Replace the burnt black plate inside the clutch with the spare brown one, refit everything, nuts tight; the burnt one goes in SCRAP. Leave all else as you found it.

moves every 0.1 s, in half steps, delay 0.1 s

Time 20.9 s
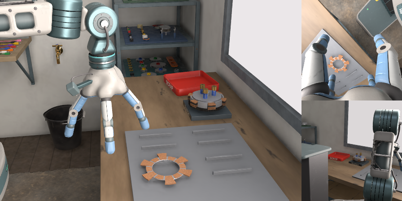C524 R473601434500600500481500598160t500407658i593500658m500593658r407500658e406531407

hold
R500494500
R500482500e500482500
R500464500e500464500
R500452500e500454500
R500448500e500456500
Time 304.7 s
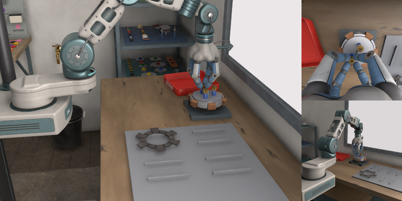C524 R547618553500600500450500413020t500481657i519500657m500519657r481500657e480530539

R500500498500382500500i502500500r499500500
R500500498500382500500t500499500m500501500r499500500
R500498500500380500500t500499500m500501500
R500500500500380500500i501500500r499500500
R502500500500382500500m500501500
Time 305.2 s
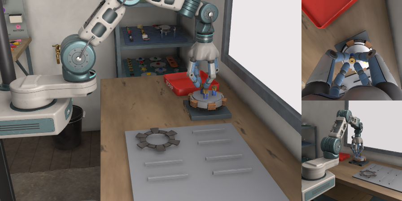C524 R547618553500600500555500417025t500478657i522500657m500522657r478500657e481530535

R500500500500382500500
R500500500500380500500
R500500500500380500500
R500500500500382500500
R500500500500382500500
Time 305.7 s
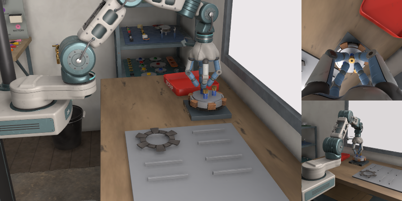C524 R548618553501600500599499511026t500477657i523500658m500523657r477500657e481531532

R500500500500382500500
R500500500498382500500
R500500500498380500500
R500500500500380500500
R500500498500382500500
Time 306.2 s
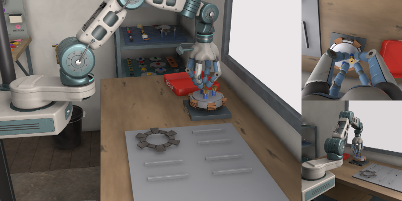C524 R548618553500600500536500593026t500477657i523500658m500523657r477500657e482533530

R500500500500382500500
R500500502500380500500e501512487
R500500500500380500500
R500504498500382500500
R500504500500382500500
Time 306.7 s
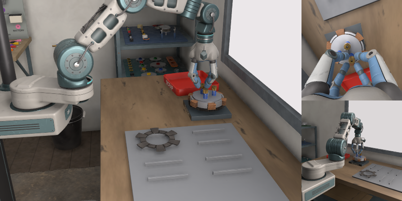C524 R548618553500600500433500574026t500477657i523500658m500523657r477500657e483535527

R500504502500388500500
R500502500500430498500
R500500500500474498500
R500500500500496500500
hold
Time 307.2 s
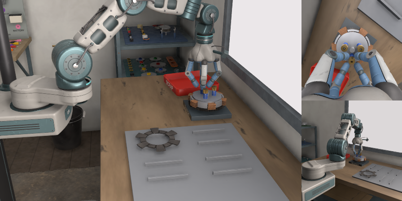C524 R548619553500600500400500508026t500477657i523500658m500523657r477500657e483536526

hold
R498498500500504500500t500505500i495500500m500495500r504500500
R498498500500508500500m500491500
R500500500500508500500t500505500i495500500m500496500r504500500
R500500500500508500500t500505500i495500500m500496500r504500500
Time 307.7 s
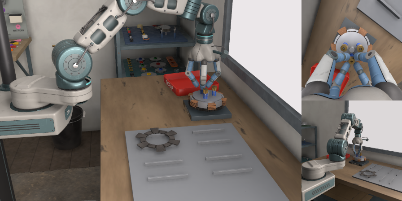C524 R547619553500600500401500511019t500481657i520500658m500519657r480500657e483536526

R500500500500510500500t500500499i495500500m500501500r504500500
R500500500500520500500t500499500i499500500r504500500
R500500500500556500500t500505498i495500497m500495498r504500498
R500502500500594500500t500510496i488500493m500487494r511500494
R500502500500614500500t500513494i481500490m500481491r517500490
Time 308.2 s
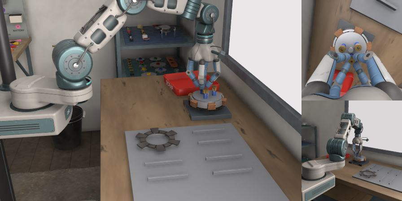C524 R548618553500600500406500533017t500482658i517500658m500518658r483500658e483536527

R500500500500618500500t500512494i481500490m500482490r517500490
R500500500500618500500t500512494i482500490
R500500500500616500500
R500500500500616500500
R500500500500618500500
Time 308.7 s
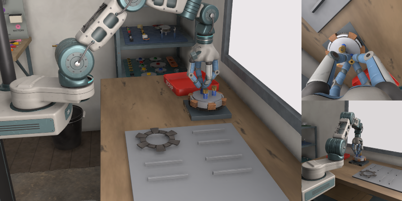C524 R548619553500600500483500599013t500484657i516500657m500516657r484500657e482534529

R500500500500618500500
R500500500500618500500e498498502
R500500500500618500500
R500500500502618500500
R500500500500618500500
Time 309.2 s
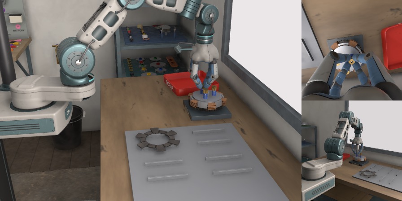C524 R548619553500600500579500561013t500484657i516500657m500516657r484500657e482533531

R500500500500616500500
R500500500500616500500
R500500500500618500500
R500500500500618500500
R500500500500618500500
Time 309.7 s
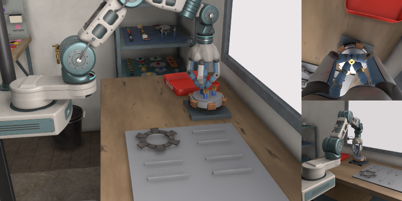C524 R548619553500600500591500459013t500484657i516500657m500516657r484500657e482531534

R500500500500618500500
R500500500500616500500
R500500500500616498500
R500500500500618498500
R500500500500618500500
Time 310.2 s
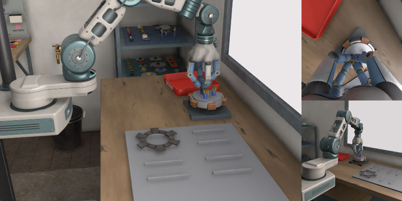C524 R548619553500600500507500400013t500484657i516500657m500516657r484500657e481531537

R500500500500618500500
R500500500500618500500
R500500500500610500500
R500500500500568500500
R500500500500526500500t500513494i483500491m500482490r516500492
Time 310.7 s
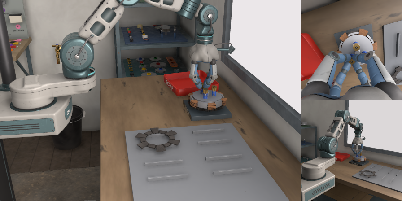C524 R548619553500600500416500446013t500484657i516500657m500516657r484500657e480531540

hold
hold
R500500500500496500500t500509495i487500493m500486493r512500494
R500498500500484500500t500503498i496500498m500495498r504500498
R500498500500446500500t500499500i501500500m500501500r499500500
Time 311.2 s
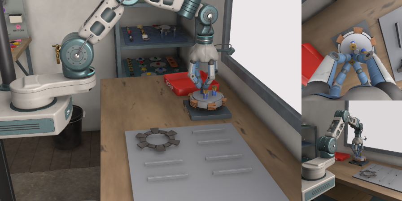C524 R548619553500600500411500455013t500484657i516500657m500516657r484500657e480531540

R500496500500406500500t500497500i503500500m500503500r497500500
R500494500500384500500t500495500i505500500m500505500r495500500e502496481
R500494500500380500500t500494500i505500500m500505500r494500500
R500498498500382500500t500496500i504500500r497500500
R500500500500382500500i502500500m500502500
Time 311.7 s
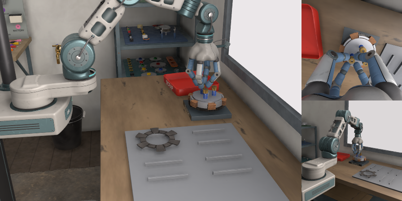C524 R548618553500600500471500404024t500479657i521500658m500521657r479500657e481530537

R500500500500380500500
R500500500500380500500
R500500500500382500500
R500500500500382500500
R500500500500380500500
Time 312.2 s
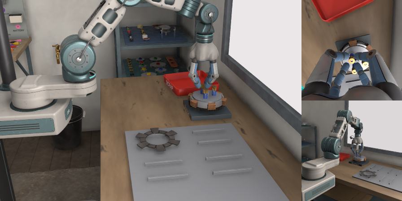C524 R548618553500600500572500430027t500477657i523500658m500523658r477500657e481531534

R500500500500380500500
R500500500500382500500
R500500498500382500500
R500500500500380500500
R500500500498380500500
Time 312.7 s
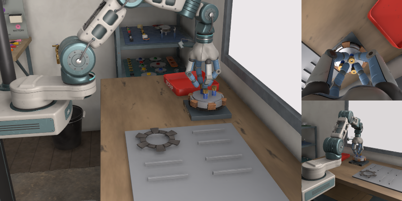C524 R548618553500600500595500532027t500477657i523500658m500523658r477500657e482531531

R500500500498382500500
R498500500500382500500
R500500500500380500500
R500498500500380500500
R500500500500382500500e501510485
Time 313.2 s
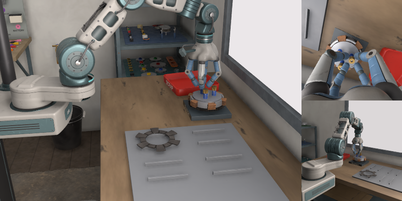C524 R547618553500600500514500599027t500477657i523500658m500523658r477500657e482533529

R500500500500382500500
R500502498500382500500
R500504502500380500500
R500504500500380500500
R500504500500390500500
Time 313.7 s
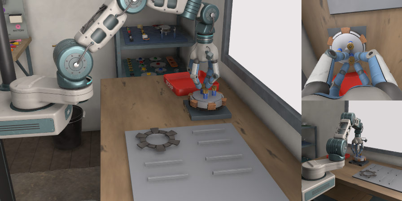C524 R547618553500600500418500558027t500477657i523500658m500523658r477500657e483535527

R500502500500430498500
hold
R500500500500496500500
hold
R500500500
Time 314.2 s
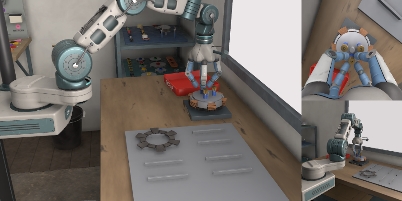C524 R547619553500600500400500508027t500477657i523500658m500523658r477500657e483536526

Rt500505500i495500500m500495500r504500500
R500498500500504500500t500510500
R500500500500508500500t500505500i495500500m500495500r504500500
R500500500500508500500t500505500i495500500m500495500r504500500
R498500500500508500500t500499500i495500500m500495500r504500500
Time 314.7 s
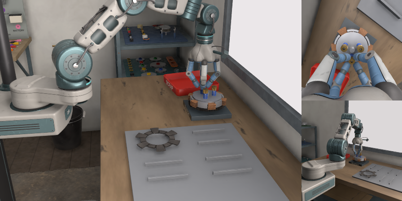C524 R548619553500600500401500511017t500483658i519500658m500519658r481500657e483536526

R498500500500510500500i499500500m500499500r505500501
R500500500500520500500t500505498i495500497m500495497r504500498
R500500500500556500500t500510495i488500493m500488493r510500494
R500500500500594500500t500513494i483500491m500484491r515500491
R500500500500612500500t500510495i486500493m500486493r513500493
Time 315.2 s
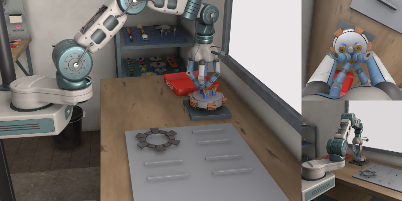C524 R548619553500600500406500533014t500483658i517500658m500517657r483500658e483536527

R500500500500618500500t500511495i484500492m500485492r514500492
R500498500500618500500t500512494i483500491m500483491r516500491
R500498500500618500500i482500490
R500500500500618500500e498498502
R500498500500618500500
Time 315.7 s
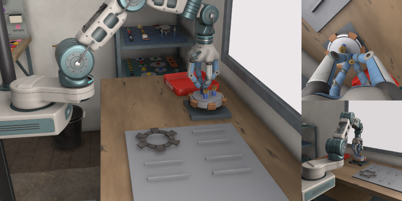C524 R548619553500600500483500599013t500484657i516500657m500516657r484500657e482534529

R500498500500616500500
R500500500500616500500
R500498500500618500500
R500498500500618500500
R500500500500618500500
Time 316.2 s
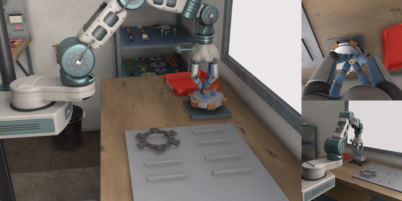C524 R548619553500600500579500562013t500484657i516500657m500516657r484500657e482533531

R500500500502618500500
R500498500500618500500
R500498500500616500500
R500500500500616500500
R500500500500618498500
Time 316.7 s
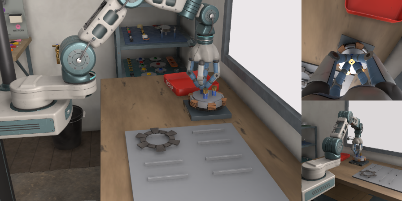C524 R548619553500600500591500459013t500484657i516500657m500516657r484500657e482532534

R500500500500618500500
R500500500500618500500
R500500500500618500500
R500500500500618500500
R500500500500616500500i482499491r517499491e497498505
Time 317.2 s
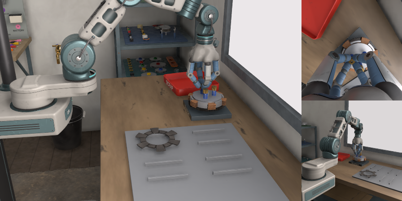C524 R548619553500600500507500400013t500484657i516500657m500516657r484500657e481531537

R500500500500616500500
R500500500500618500500
R500500500500610500500
R500500500500570500500
hold
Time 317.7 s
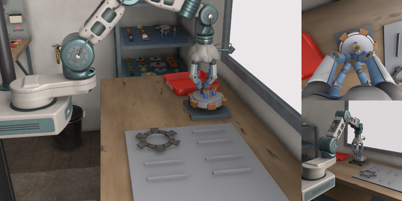C524 R548619553500600500416500445013t500484657i516500657m500516657r484500657e480531539

hold
R500500500500500500500
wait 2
R500498500500496500500t500509496i486499493m500487493r513499493
R500498500500486500500t500503499i495500498m500495498r504500498
R500498500500448500500t500499500i501500500m500501500r499500500
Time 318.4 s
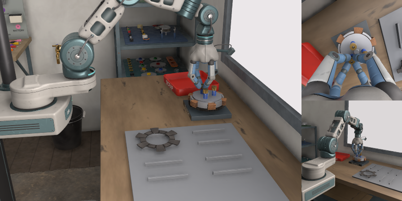C524 R548619553500600500411500454013t500484657i516500658m500516657r484500657e480531540

R500496500500410500500t500497500i503500500m500503500r497500500
R500494500500390500500t500495500i505500500m500505500r495500500
R500494498500386500500t500494500i506500500m500506500r494500500
R498498498500386500500t500496500i504500500m500504500r497500500
R500500500500386500500
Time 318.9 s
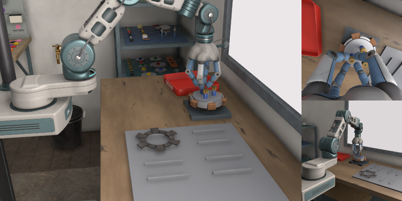C524 R548618553500600500478500402026t500478658i522500658m500522658r478500657e481531538

R500500500500386500500
R500500500500386500500
R500500500500386500500
R500500500500384500500
R500500500500386500500
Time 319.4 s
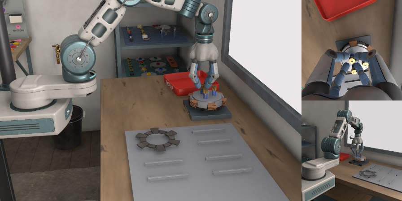C524 R547618553500600500574500433028t500477658i523500658m500523658r477500657e481531535

R500498500500386500500
R500500500500386500500
R500500500500386500500
R500500498500386500500
R500500500498386500500e503510485
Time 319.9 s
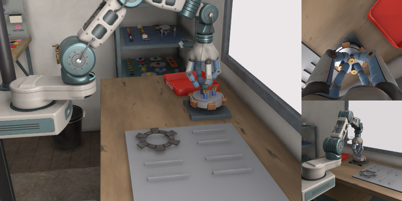C524 R547618553500600500595500531028t500477658i523500658m500523658r477500657e482531532

R500500500498386500500
R500500500500386500500
R500502500500386500500
R500504500500386500500
R500504500500386500500
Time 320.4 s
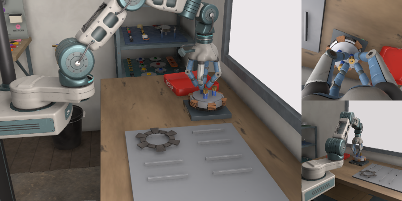C524 R547618553500600500520500598028t500477658i523500658m500523658r477500657e482533529

R500504500500394500500
R500502500500432500500
hold
R500500500500496500500
hold
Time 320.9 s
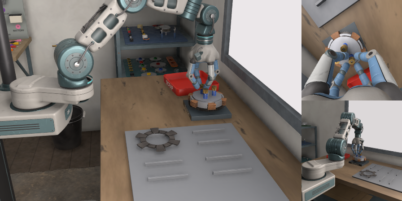C524 R547619553500600500459500591027t500477658i523500658m500523658r477500657e483535527

hold
R500498500500504500500t500505500i494500500m500495500r505500500
R500498500500508500500
R500498500500508500500t500505500i494500500m500495500
R500500500500508500500t500505500i494500499m500495500r505500500
R500500500500510500500t500505500m500495500r505500500
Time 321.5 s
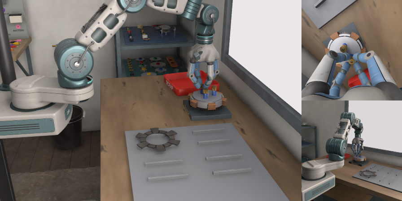C524 R547619553500600500463500593018t500482658i518500658m500519658r481500657e483534528

R500500500500520500500t500503498i494500497m500495497r505500497
R500502500500554500500t500509494i484500491m500485491r515500491
R500502500500590500500t500516490i475500484m500476485r524500485
R500500500500610500500t500517490i473500483m500475484r525500484
R500498500500614500500t500516491
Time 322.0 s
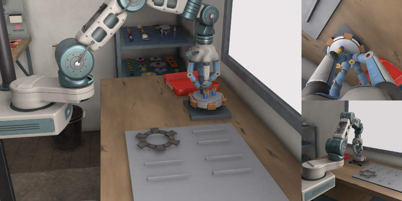C524 R547619553500600500502500600013t500484657i516500657m500516657r484500657e483534528

R500498500500614500500i474500484
R500498500500614500500
R500498500500614500500
R500498500500612500500
R500498500500612500500
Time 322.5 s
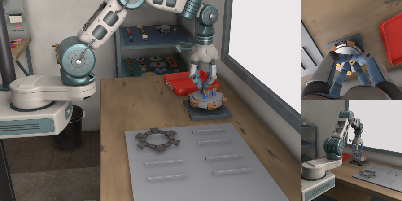C524 R547619553500600500588500548012t500485656i515500657m500516657r484500656e482532531

R500498500500614500500
R500498500500614500500e499498504
R500498500500614500500
R500498500500614500500
R500498500500614500500
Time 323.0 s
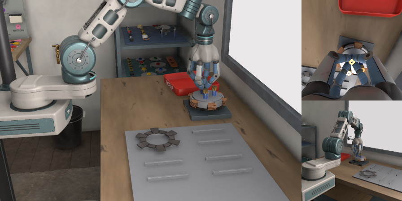C524 R548619553500600500586500449012t500484656i515500657m500516657r484500656e482532533

R500498498500612500500
R500498498500612500500
R500498500500614500500
R500498500500614500500
R498498500500614500500
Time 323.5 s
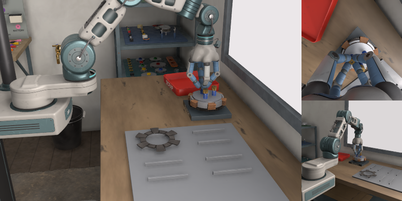C524 R548619553500600500499500400012t500484656i515500657m500516657r484500657e481531537

R498498500500612500500
R498498500500612500500
R498498500500606500500
R498498500500568500500
hold
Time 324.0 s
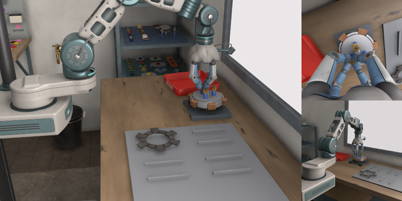C524 R548619553500600501414500449012t500484656i515500657m500516657r484500656e480531540

R500498500498504500500
hold
hold
hold
hold
R498498500
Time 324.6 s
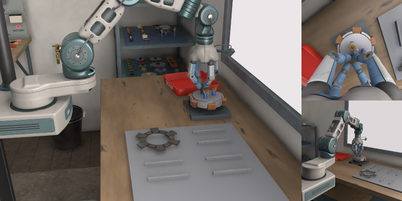C524 R548619553500600500409500459012t500484656i515500657m500516657r484500656e480531540

hold
R498496500
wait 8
R498496500502498500500t500508496i486500492m500487493r513500493
R498496500502494500500t500501500i499500500m500501500r499500500
R498486500t500498500i502500500m500502500r498500500
R498474500t500496500i504500500m500504500r496500500
R498464500t500490500i511500499m500510500r490500500
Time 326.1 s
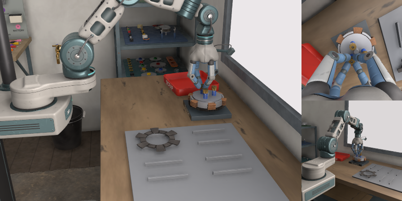C524 R548619553500600500410500456016t500483657i518500658m500518657r482500657e480531540

R500464498t500477500i523500499m500522500r478500500
R496472491498494500500t500469501i532500500m500531501r468500501
R487478478498488500500t500464500i537500500m500537500r463500500
R474484459500478500500t500463500i539500500m500539500r461500500
R461492439500468500500t500462500i539500500m500540500r460500500
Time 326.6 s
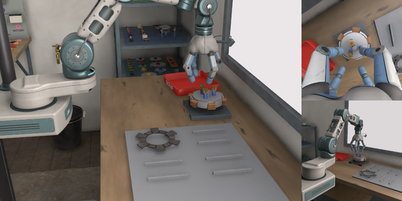C524 R546610551500600500412500452080t500449658i549500658m500548658r451500658e477528539

R452498423500460500500t500473499i529500499m500530499r471500499e460468450
R446504416500454502500t500486499i517500499m500517499r483500499
R443512411500452502500
R441520413500452500500
R441526413500452500500
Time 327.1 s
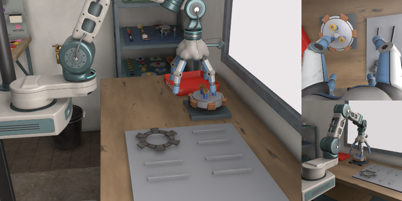C524 R533611531500600500436500424159t500411657i589500658m500589658r411500658e466520527

R443532411498452502500
R443538411498452502500
R443542412500452500500
R441542411500452500500
R443542412498452500500
